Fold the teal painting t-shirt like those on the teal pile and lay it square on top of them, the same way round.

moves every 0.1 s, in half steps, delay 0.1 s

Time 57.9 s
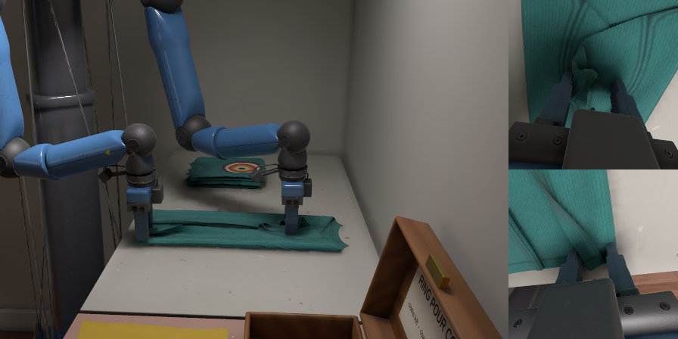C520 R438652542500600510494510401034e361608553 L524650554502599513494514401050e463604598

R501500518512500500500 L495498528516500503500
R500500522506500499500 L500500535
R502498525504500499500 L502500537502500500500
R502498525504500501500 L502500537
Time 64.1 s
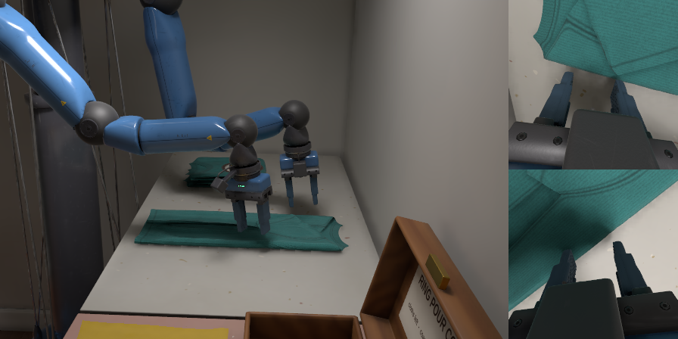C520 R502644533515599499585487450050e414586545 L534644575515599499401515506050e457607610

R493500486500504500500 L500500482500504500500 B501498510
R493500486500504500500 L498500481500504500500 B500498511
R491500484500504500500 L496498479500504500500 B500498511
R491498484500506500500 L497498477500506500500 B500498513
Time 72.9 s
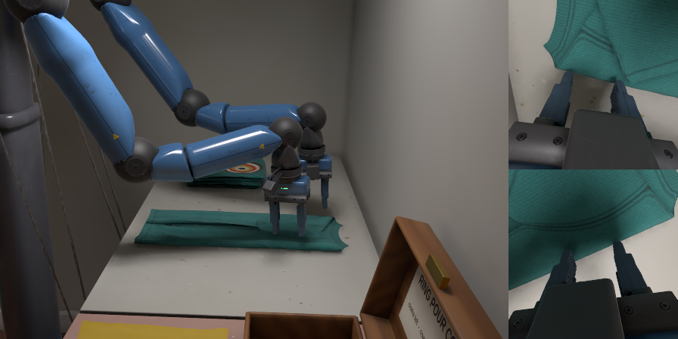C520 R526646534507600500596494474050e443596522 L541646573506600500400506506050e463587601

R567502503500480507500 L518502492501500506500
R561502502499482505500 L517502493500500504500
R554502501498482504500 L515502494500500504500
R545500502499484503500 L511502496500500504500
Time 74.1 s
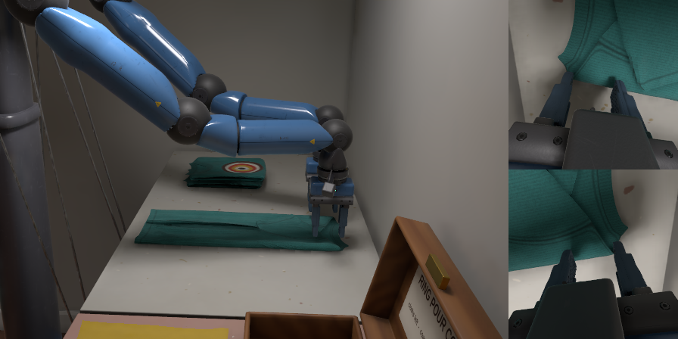C520 R544646535500600500600500494050e466578524 L546646570501600500400501506050e472578598

R494522501 L495522496
R493526500 L494526497
R494524501 L494524497
R496518500 L496518498
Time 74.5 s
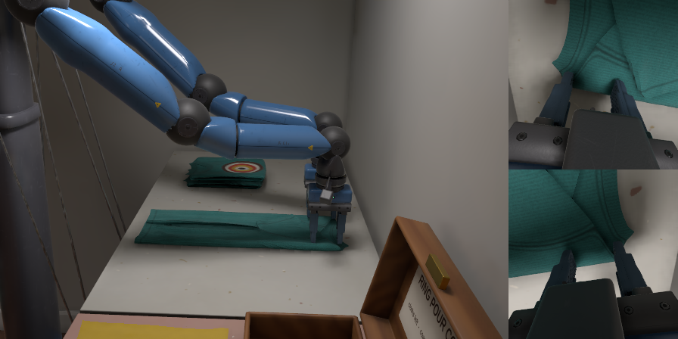C520 R543652535500600500600500494050e465578524 L545652570501600500400501506050e472577598

R498512501 L499512498
R500510500 L500510500
R500508500 L500508500
R500504500 L500506500
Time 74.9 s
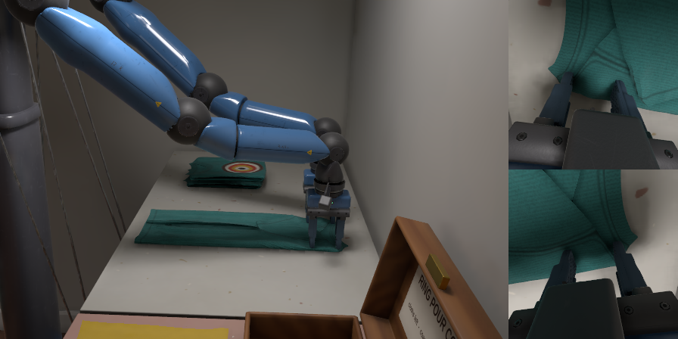C520 R543654535500600500600500494050e466578524 L545654569501600500400501506050e472576598

R500504500500500500493 L498504501501500502493
R497504499 L496504500
R493504500500500500490 L493504500498500501490
R491504501500500500490 L491504501498500501490
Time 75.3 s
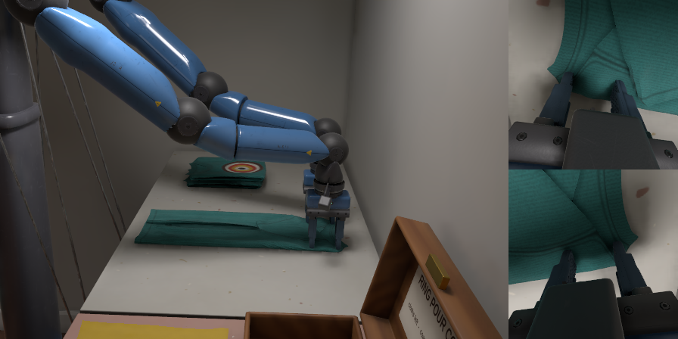C520 R543654535500600500600500494049e466578524 L545654569500600500400500506045e473576597

R491502501500500500490 L491504501500500500490
R491504501500500500490 L489504502
R491504501500500500490 L489504502501500502490
R491502501 L491504501
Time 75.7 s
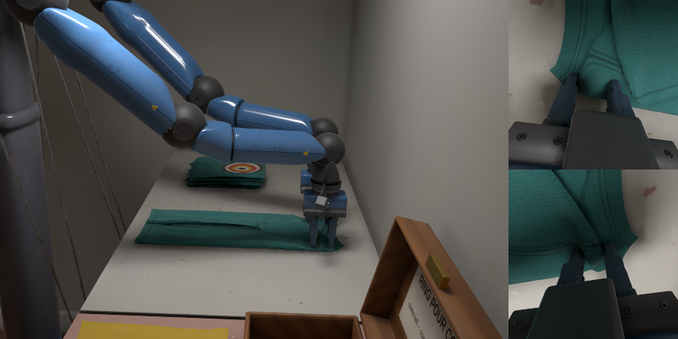C520 R541654535500600500600500494023e463581524 L543654570500600500400500506030e470579598

R491504501500500500491 L491504501500500500490
R491504501 L489504502500500500490
R490504499500500500492 L489504502500500500490
R490504499500500500493 L491504501500500500490
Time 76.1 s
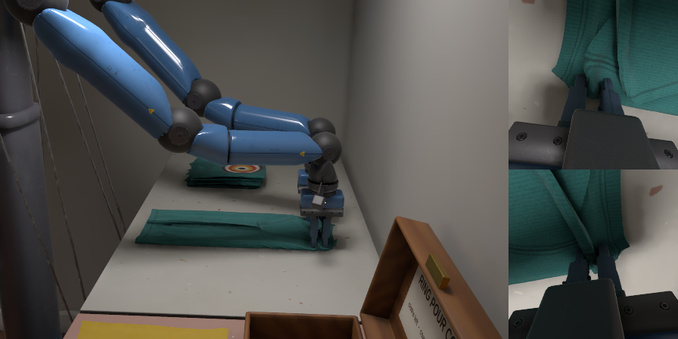C520 R539654535501600500600499494007e461583524 L541654570500600500400500506011e468582599

R492504498 L492504502500500500494
R495506499 L495504503501500502495
L497504502
hold
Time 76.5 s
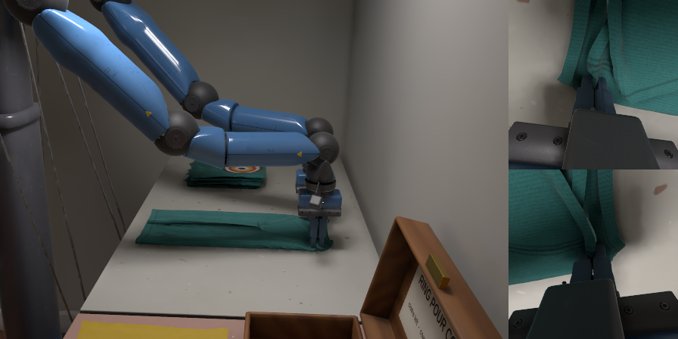C520 R538654535501600500600499495008e459584524 L540654570500600500400500506006e467583599

hold
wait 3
R490486499 L492486502500500500500
R483466498500502500500 L483466503
R479454500499502498500 L480454502499500498490
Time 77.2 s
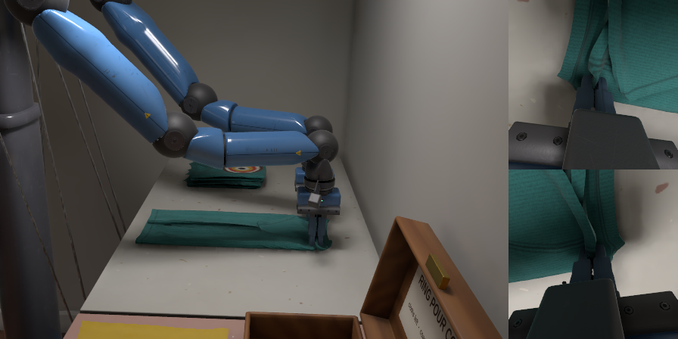C520 R537652535501600500600499494007e458585524 L539652570501600500400501506006e466584599

R478452501500500496500 L478450501500500496500
R473450502500500493500 L473452502500500493500
R470450501499500491500 L469452502499500491500
R466452501498500489500 L466450501501500490500
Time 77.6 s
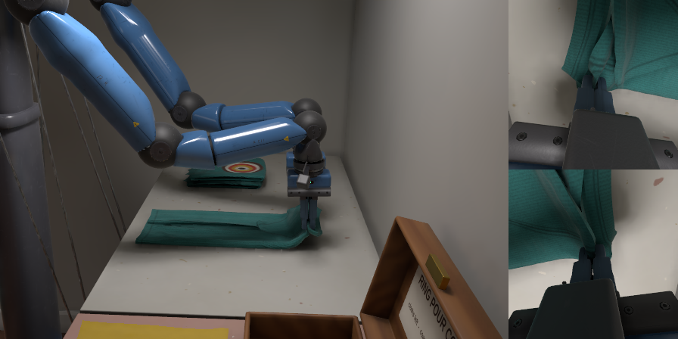C520 R531639535506600500600494494007e449593523 L533640570506600499400506506005e456592602

R462452502497500488500 L463452503500500488500
R459452501498500485500 L458452504498500485500
R455452503500500484500 L455452503499500482500
R451452503499500482500 L453452502501500481500
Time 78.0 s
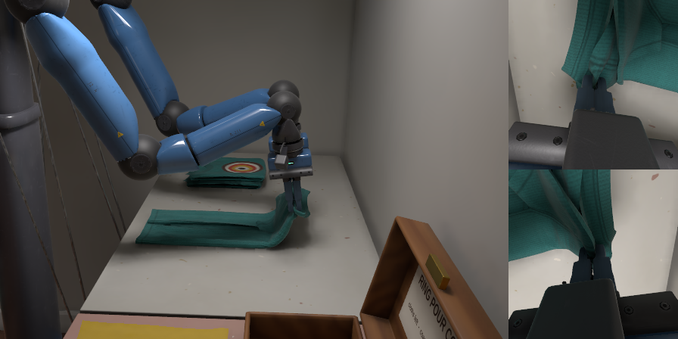C520 R522629536518598499598482494007e438599523 L524629571518598498402518506005e446598604

R448454502498500480500 L450454501501500481500
R445458502500500479500 L445456502500500479500
R443460501501500481500 L442460504500500479500
R437464502499500482500 L438466504499500482500
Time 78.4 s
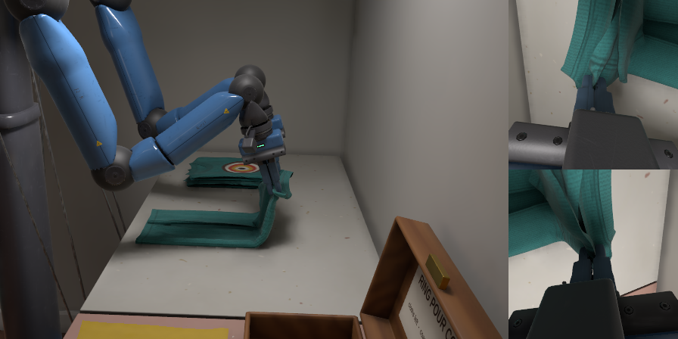C520 R510619537533594499594467494007e424605522 L512619571533594498406533505005e433604608

R433470504498500485500 L432470502501500486500
R430480503498500489500 L430480503500500488500
R429492502499500494500 L430492503500500493500
R430508503 L430506503
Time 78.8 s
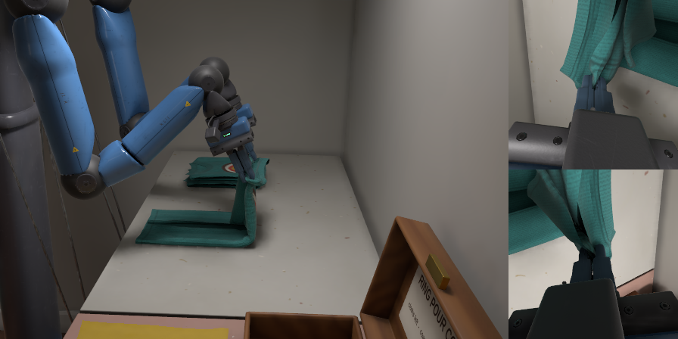C520 R494614538542591497591458495007e409608519 L496614572542591498409542505004e420607613

R438518504501500502500 L437518502
R462514502 L462514502499500503500
hold
hold
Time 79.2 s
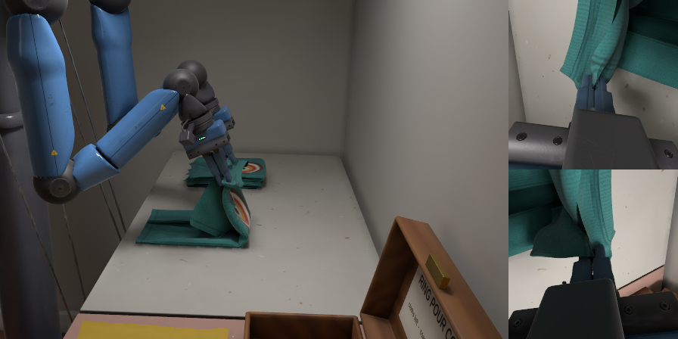C520 R485617538541591498591459494007e400609516 L487617573541591497409541505004e414608617

hold
hold
L498500501
hold
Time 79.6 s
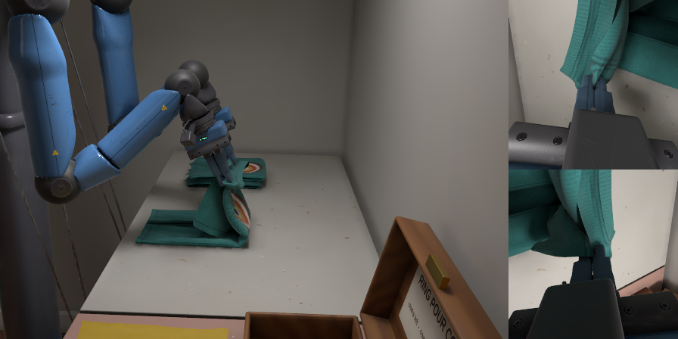C520 R486617538541591498591459494007e400609516 L488617573540592497409540505004e414608617

hold
hold
hold
hold
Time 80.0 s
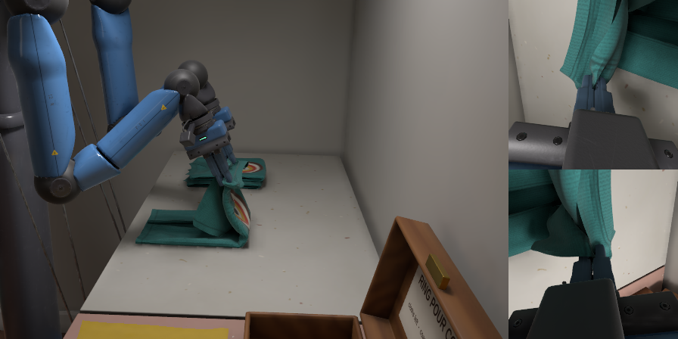C520 R486617538541591498591459494007e400609516 L488617573540591497409540505004e414608617

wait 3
L500500500
Re495490499 Le494490506
R500502500e488482495 Le491484508
Re485478495 Le487480510
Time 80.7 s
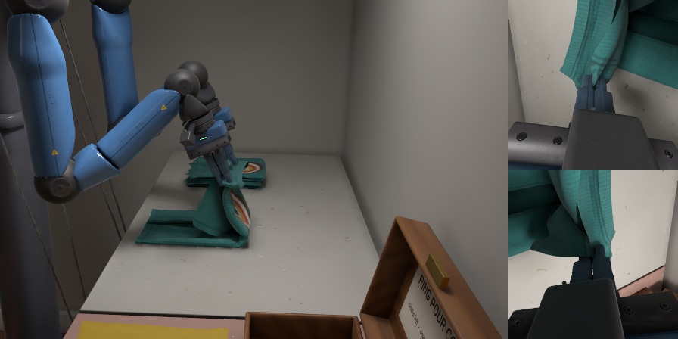C520 R486617538541591498591459494007e399607516 L488617573540591497409540505004e413606618

Re485476495 Le485476511
Re484470493 Le485472514
Re483466494 L500502500e485468514
Re482464492 Le485464514
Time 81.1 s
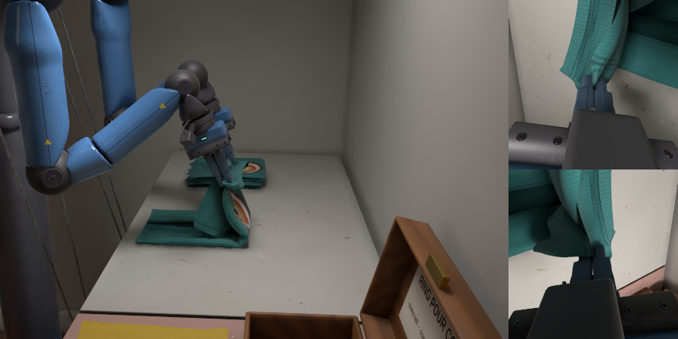C520 R486617538541591498591459494007e395600514 L488617573540591498409540505004e410600620

Re482460492 Le485462514
Re483458494 Le485460514
Re484458493 Le486460513
Re485460495 Le485460511
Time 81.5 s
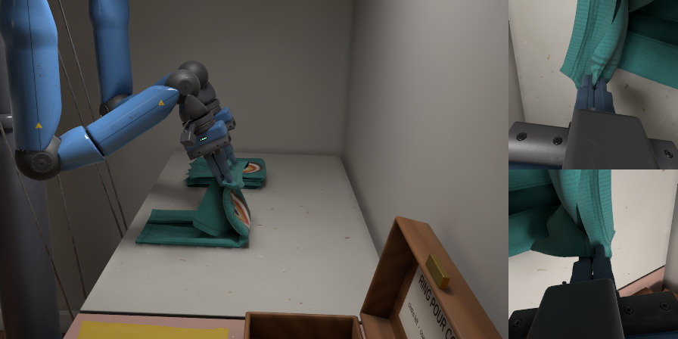C520 R486617538541591498591459494007e392591513 L488617573540592498409540505004e407592623

Re488460495 Le487460510
Re488460495 Le489460509
Re488460495 Le491460508
Re491460496 Le491460508
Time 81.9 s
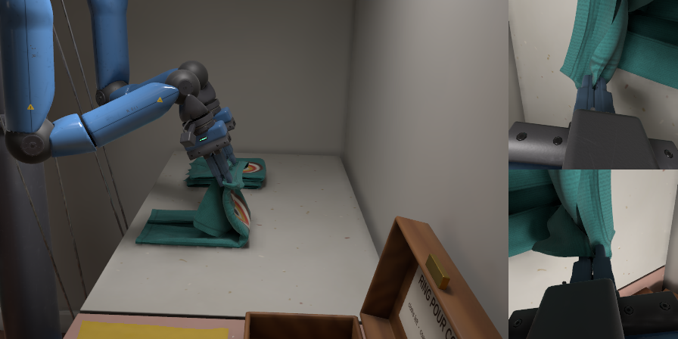C520 R486617538541591498591459494007e390585512 L488617573540591498409540505004e406585624

Re494460497 L500498500e492460507
R499498498e494462497 Le494464506
Re495470499 Le496470505
Re497476499 L498498501e496476505
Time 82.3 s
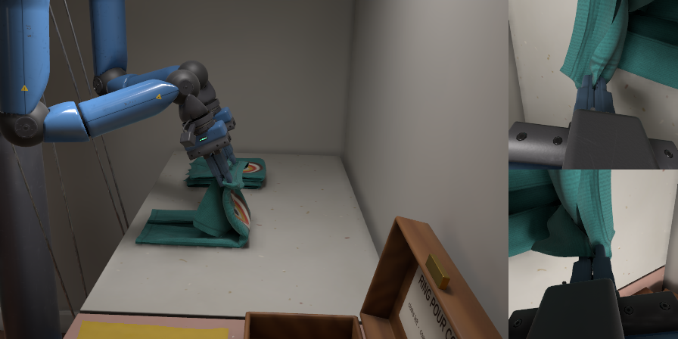C520 R486617538541591498591459494007e387574511 L488617573540591498409540505004e404575626

R500498500e499482498 Le497482502
Re500488500 L500498500
hold
hold
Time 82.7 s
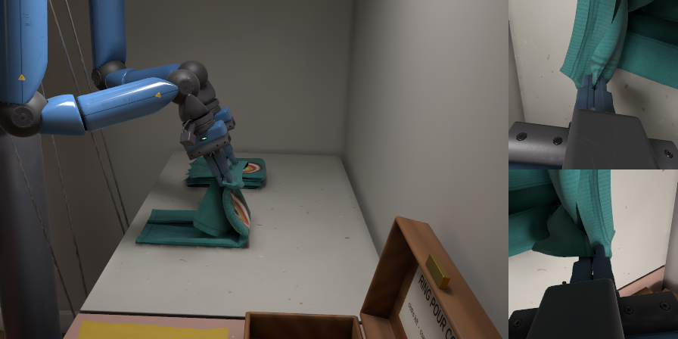C520 R486617538541591498591459494007e387571511 L488617573540591497409540505004e404572626

hold
hold
R498494508494504501500 L504498507497504499500
R496490514489510502500 L509500516493510500500
R496486521489514502500 L512500521490514499500
